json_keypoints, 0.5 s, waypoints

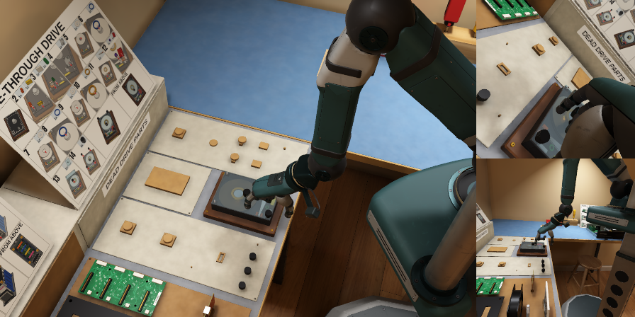R 300 322 71, 3 -6 -100, 56 83 -3, 53, tips 15 3 124, 16 98 125, 6 44 74. Base. Camera -340 606 1145, 59 -19 -79, -31 -95 0
{"arm": {"points": [296.0, 328.7, 191.0, 279.3, 291.9, 72.3, 319.8, 352.2, 70.2], "thumb": [15.3, 3.3, 124.4], "index": [15.8, 98.2, 124.9], "middle": [6.4, 43.7, 74.0]}, "base": [0.0, 0.0, 0.000]}

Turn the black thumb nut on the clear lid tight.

{"arm": {"points": [279.1, 373.5, 202.5, 305.6, 286.0, 117.6, 298.3, 344.6, 82.6], "thumb": [15.2, 2.8, 124.3], "index": [15.7, 90.6, 125.8], "middle": [5.7, 43.9, 73.9]}, "base": [-0.1, 0.0, 0.000]}
